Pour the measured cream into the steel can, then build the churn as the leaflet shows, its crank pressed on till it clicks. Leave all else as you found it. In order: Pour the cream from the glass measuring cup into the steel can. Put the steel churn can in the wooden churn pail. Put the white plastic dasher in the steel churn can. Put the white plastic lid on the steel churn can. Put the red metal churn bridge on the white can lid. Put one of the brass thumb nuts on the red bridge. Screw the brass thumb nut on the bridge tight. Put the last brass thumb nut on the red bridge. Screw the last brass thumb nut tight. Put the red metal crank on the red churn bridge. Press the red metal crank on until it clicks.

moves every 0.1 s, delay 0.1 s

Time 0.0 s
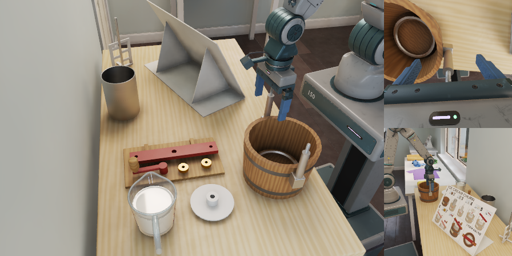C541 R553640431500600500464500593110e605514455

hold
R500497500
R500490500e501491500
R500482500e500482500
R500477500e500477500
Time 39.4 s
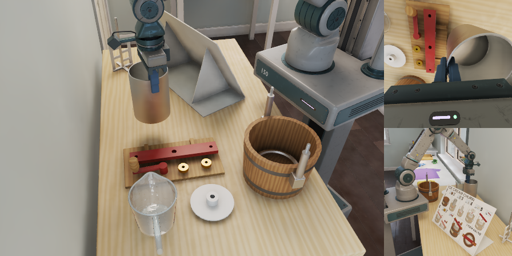C541 R476627433501600499462501592004e540516457

R546481473501489500500
R547481473501489500500
R548482475501489501500
R549482477501489501500
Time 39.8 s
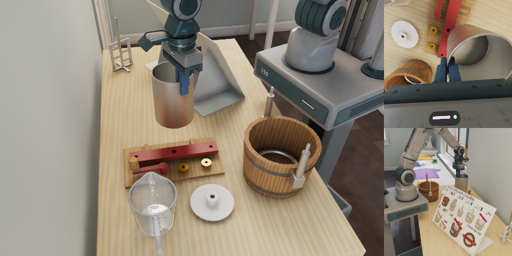C541 R498619420500600499445501584004e558507458

R549482478501490500500
R548482479501489500500
R549482480501489501500
R550481481501489501500
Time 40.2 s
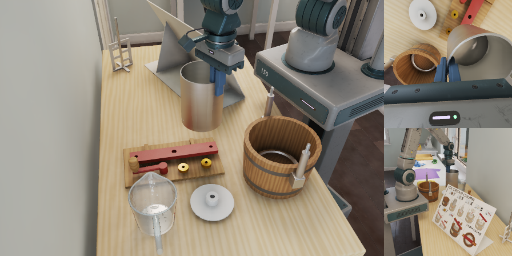C541 R519613410500600499433501574004e570502461

R551481483501490501500
R552483485501491500500
R552484486500491501500
R553486487500491501500
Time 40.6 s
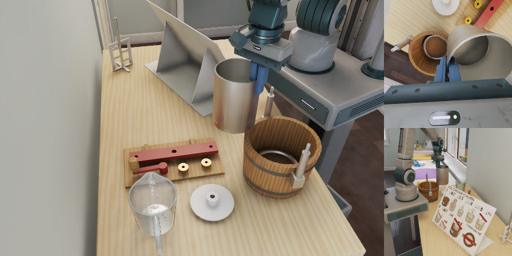C541 R539607404501600500424501565004e578500465

R554488488501490501500
R553493489501489501500
R548501491500487501500
R540509494500485501500
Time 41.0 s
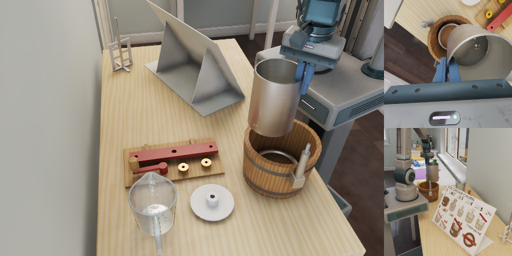C541 R564604398500600499414501551004e586498470

R525513497501488501500
R511512499502492501500
R502506500501496501500
hold
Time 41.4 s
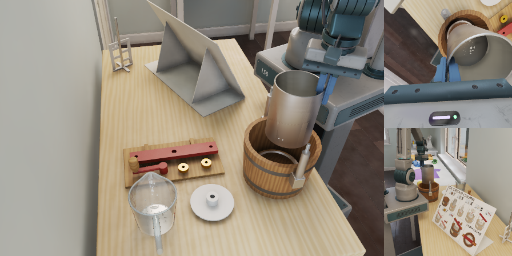C541 R571610397501600500408501539004e586499467

R499498501
hold
hold
hold
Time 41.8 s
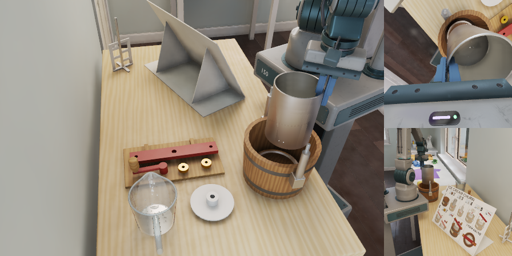C541 R570610397501600500408501539004e586499467

R500497501501500502500
hold
hold
R498508504
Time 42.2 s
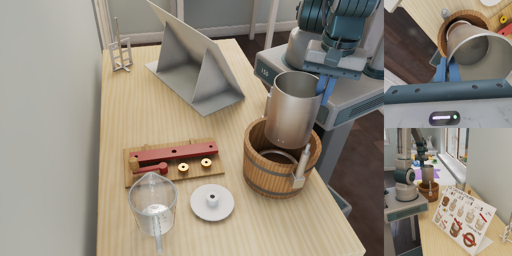C541 R571610397500600500408500539004e586499467

R497519506
R497533507
R498541505
R499545504
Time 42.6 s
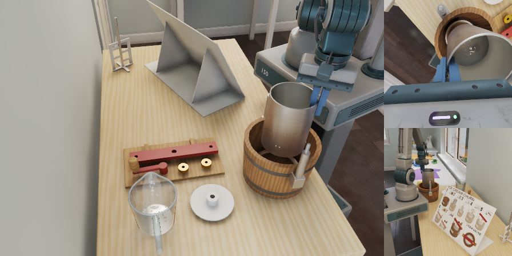C541 R569624399500600499408500539004e582501459

R500543502501500501500
R500533502
R500522501
R500513501
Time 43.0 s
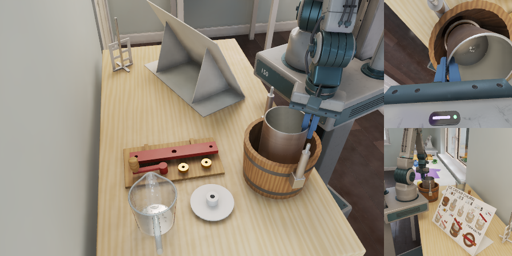C541 R569639400500600500408500539004e576506447

R500509501
R500507501
R500507501
R499506501
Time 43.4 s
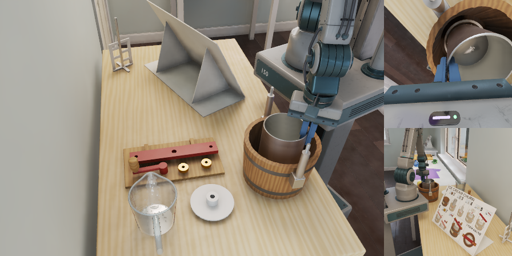C541 R570644400500600500408500539004e575508442

R499505500
R500502500
hold
hold
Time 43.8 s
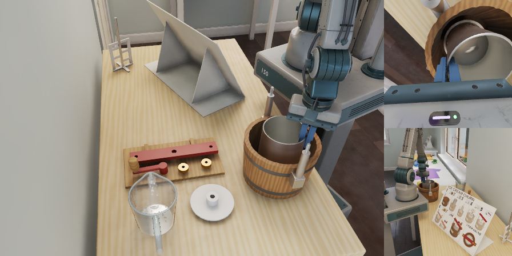C541 R569645400500600500408500539004e575509441

R500498500
hold
hold
hold
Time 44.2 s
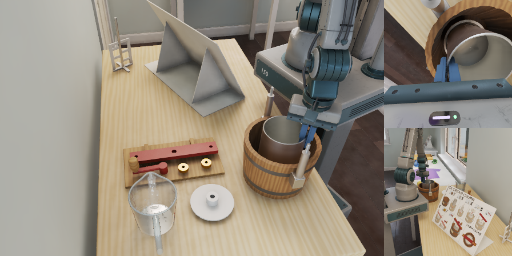C541 R570645400500600500408500539004e575509441

hold
hold
hold
hold
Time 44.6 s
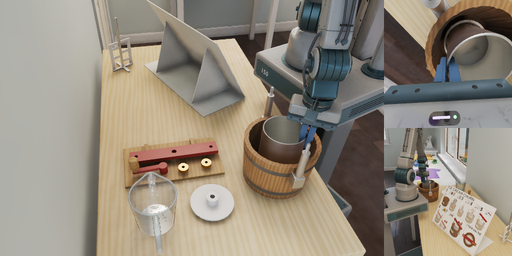C541 R570645400500600500408500539004e575509441

R500498500500500501522
R500500500500500500500
hold
hold
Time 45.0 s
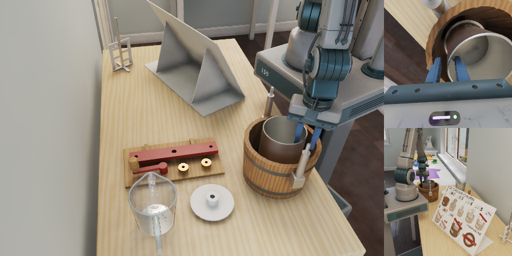C541 R570645400500600500408500539026e575509441

hold
R500494501
R499485501
R499477501
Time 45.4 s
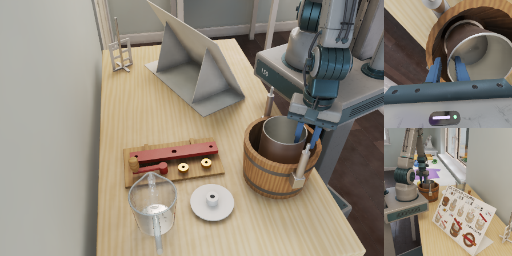C541 R569643400500600500408500539026e575507443

R499474501
R497477503500503500500
R492483506500508500500
R480488515500512500500
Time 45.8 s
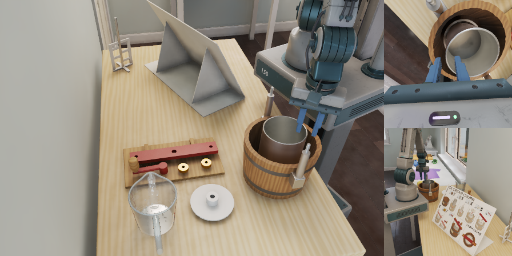C541 R569634401500600500409500541026e578504451

R466489524500514500503
R458490531500513500500
R456492533500511500500
R457495534501509500500
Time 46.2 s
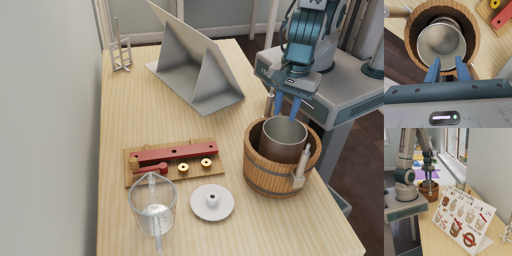C541 R554629411500600500418500558029e577501459

R456496534501508500500
R457496535500508500500
R457496535500510500500
R458497535501511501500
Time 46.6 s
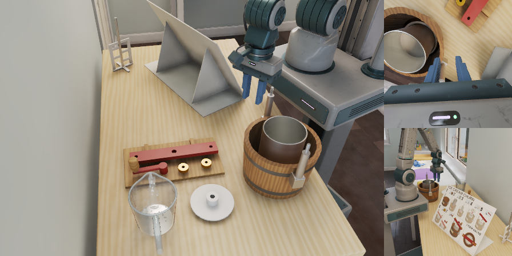C541 R536628426501600499426501568029e575500466

R458497535501511501503
R458497536500511500500
R459497537500512500500
R459497538500512500500
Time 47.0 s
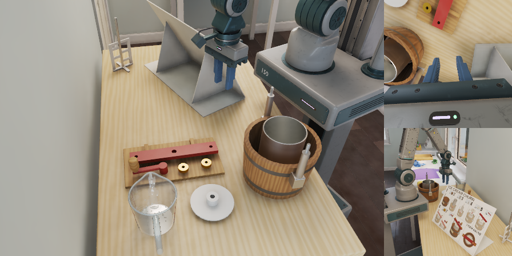C541 R518626441501600500439501579032e570501469

R460497538501512501500
R460497538501512501500
R460497538500512500500
R461497539500512500500
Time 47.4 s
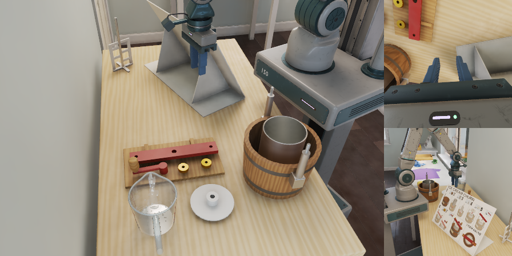C541 R501625458500600500454500589032e562503471

R461497540500512500503
R462497540501511500500
R463497540501512501500
R463497540500512501500
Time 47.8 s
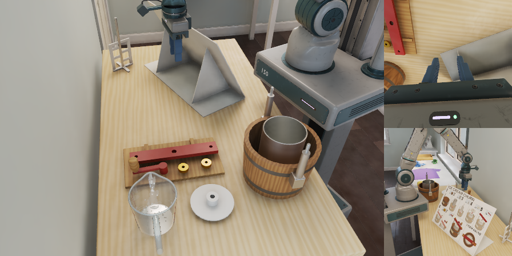C541 R483624477500600500472500596035e550507475

R464497541500512500500
R463497542500512500500
R464497542500512500500
R465497542500511501500
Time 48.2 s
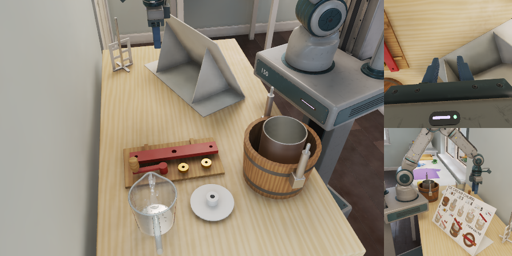C541 R469622493501600500487500599035e541512478

R465497543501511501503
R466497544501512500500
R466497544500512500500
R467498544500512501500
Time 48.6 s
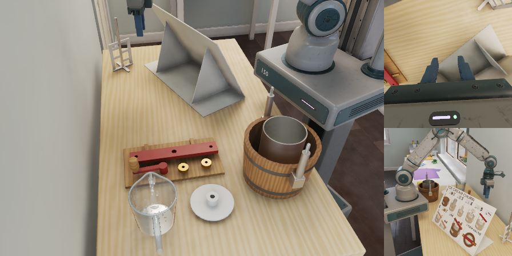C541 R453621513501600500507500600038e527523487

R467498544500512501500
R468497545500512500500
R468497545500512500500
R470497544500511501500
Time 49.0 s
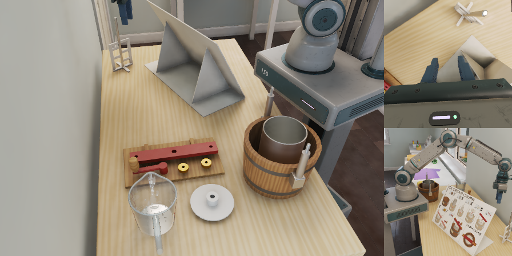C541 R439620532501600500524500597038e516537497

R472497542500510501500
R477498535501509501500
R483499525501506501500
R490498513500503501500
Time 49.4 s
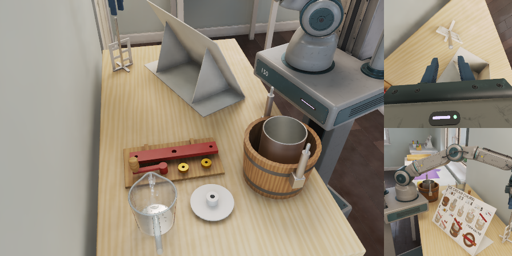C541 R430619547500600500536500593038e509553509

hold
hold
R500500500
hold
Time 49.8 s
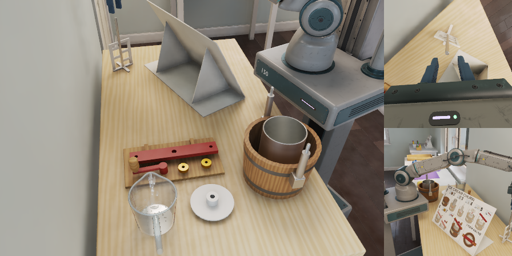C541 R429619548500600500537500593038e508555510

R499505500
R497513500
R496522499
R497529500
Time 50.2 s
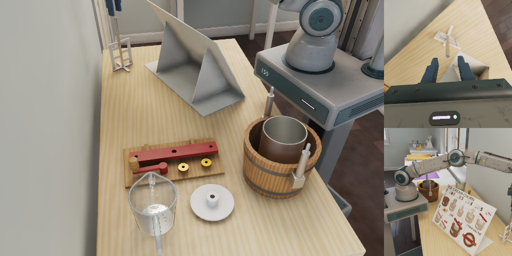C541 R428624549500600500537500593038e507558511

R498529500
R499525500
R500518500
R500514500
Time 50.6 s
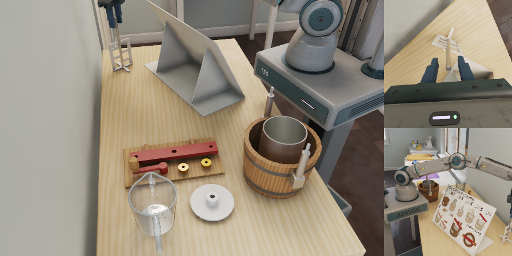C541 R427634549500600500537500593038e506562511

R500509499
hold
hold
R501499500500500500462
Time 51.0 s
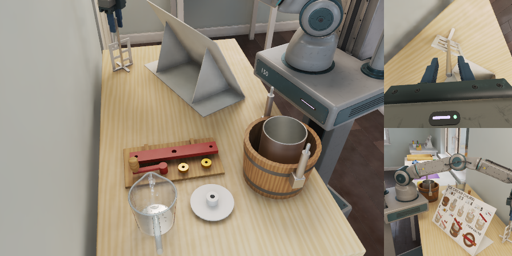C541 R427637548500600500537500593038e505563511

hold
hold
hold
hold
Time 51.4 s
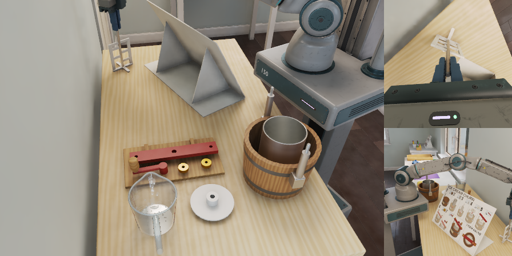C541 R427637548500600500537500593009e505562511

hold
R500490500
R500482500
R501481498500497500500
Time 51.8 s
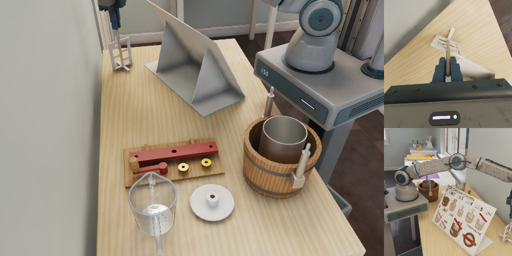C541 R427634548500600500537500593009e505562511

R504485493500493500500
R511484479500489500500
R519481465500486500500
R525479456501487500500
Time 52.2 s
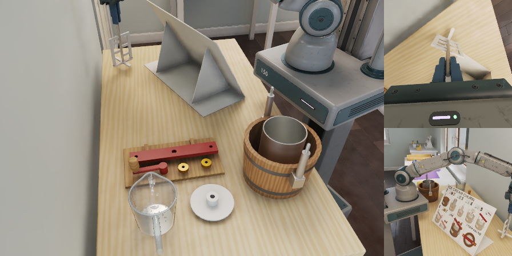C541 R432626540500600500523500597009e510548504

R527482454500489499500e522455465
R528484454500491499500
R529485454500492499500
R530485454500491500500
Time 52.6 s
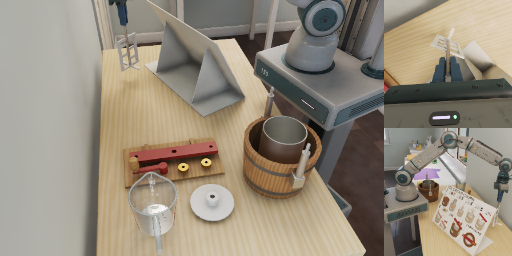C541 R442620523500600500510500599009e517534493

R530487455500490500500
R531487455500490499500
R532487455499489499500
R533486456499488499500
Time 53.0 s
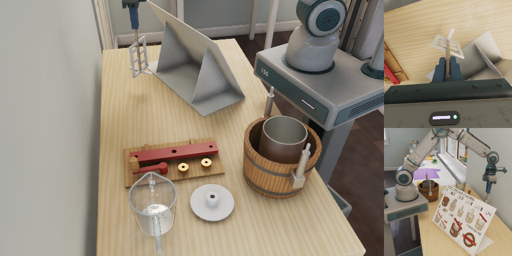C541 R456614501500600500493500600009e533517481

R533486458500488500500
R533487457500489500500
R534487457500489500500
R535487459500488499500
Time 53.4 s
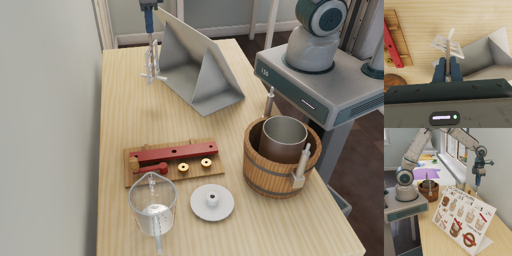C541 R469609485499600500479500598009e544510477

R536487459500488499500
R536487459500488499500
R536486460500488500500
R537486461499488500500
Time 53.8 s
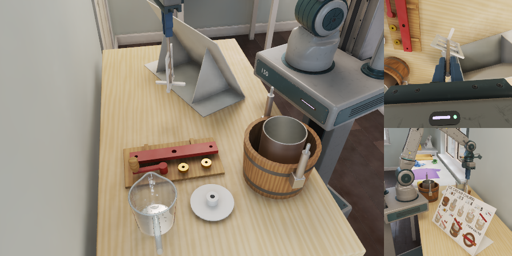C541 R486603465500600501459499591009e563502475

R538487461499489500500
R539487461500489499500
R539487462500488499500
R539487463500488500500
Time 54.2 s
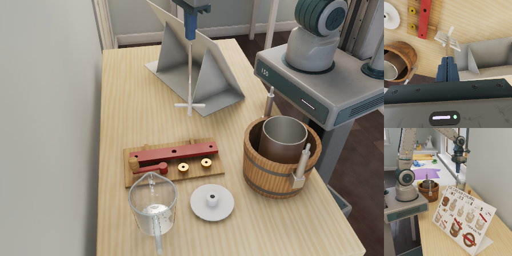C541 R502597449500600500444500583000e576499476

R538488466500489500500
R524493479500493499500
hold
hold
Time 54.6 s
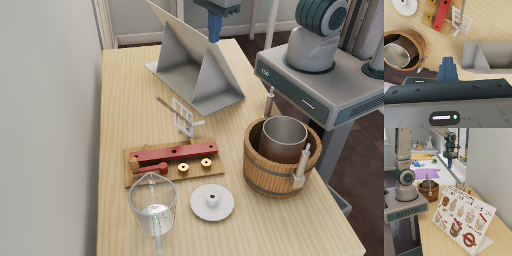C541 R512594439500600500436500577000e582498478

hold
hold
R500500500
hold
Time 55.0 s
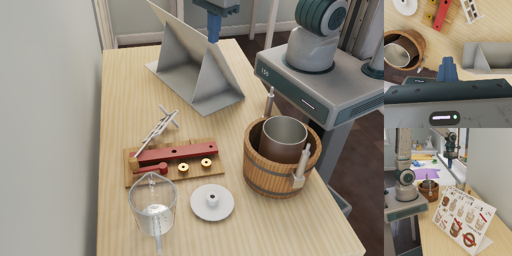C541 R512594439500600500436500577000e582498478

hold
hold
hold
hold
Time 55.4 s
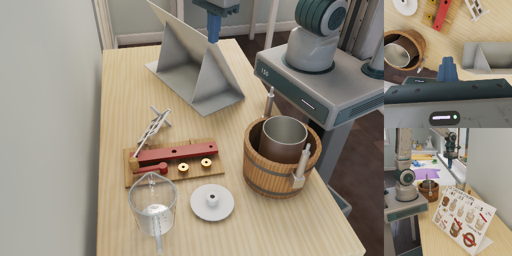C541 R512594439500600500436500577000e582498478

R497503499500504501500
R494507497499508502500
R491512495498512502500
R488515495498516503510
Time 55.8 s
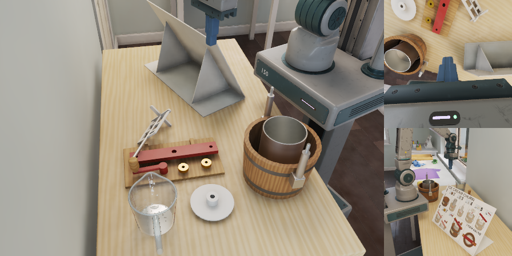C541 R510596438499600499442500582000e581498477

R486516494498518504507
R486516494498518504500
R487516494498519504500
R486517494498519505504
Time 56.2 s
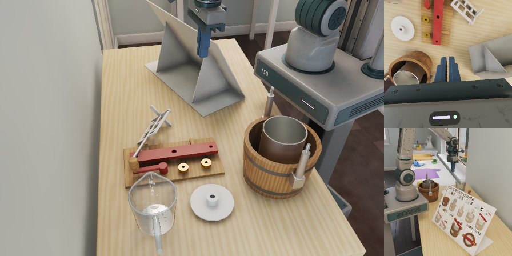C541 R504604436492600498469500595004e574499473

R486517494498518505500
R486516494499518505500
R486516495499519504500
R486516494499519504503
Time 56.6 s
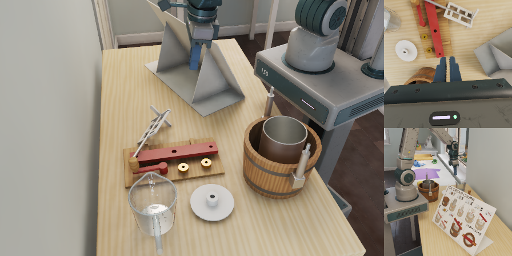C541 R498611433485599500496500600006e569501468

R485517495500519505500
R486517495501518505500
R486517495501518504500
R486516495501519504503
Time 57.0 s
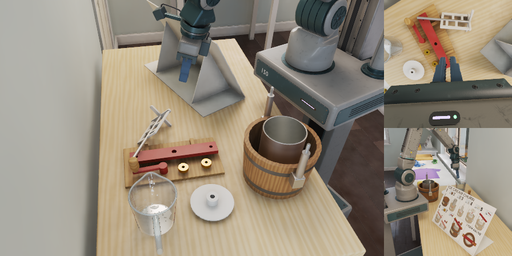C541 R492619431480598505524500597008e563504461

R486516496501519505500
R487516496501519505500
R487516495502519504500
R487517496502518504503
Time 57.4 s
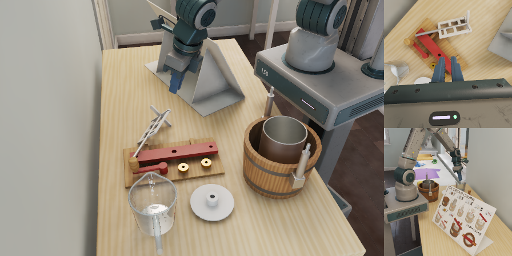C541 R486626430477596514550500587011e558510450

R487517496502518504500
R487516496503519504500
R487516496503519503500
R488517496503518503503
